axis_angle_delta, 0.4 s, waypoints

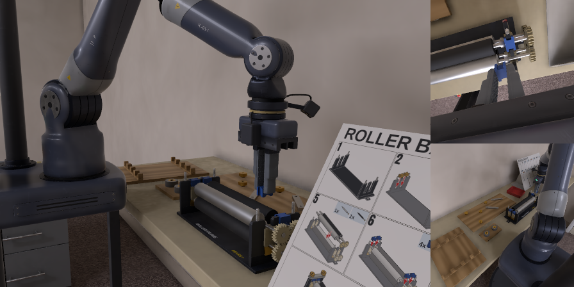R 317 -431 144, 0 1 -100, 3 -100 -1, 16. Base. Camera -94 -979 337, 48 86 -17, 87 -49 0

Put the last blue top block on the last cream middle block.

position: -0.6 -2.2 -2.7; rotation: -0.04 0.06 -1.00 1.9; gripper: 0.8
base: 0.0 0.0 0.0
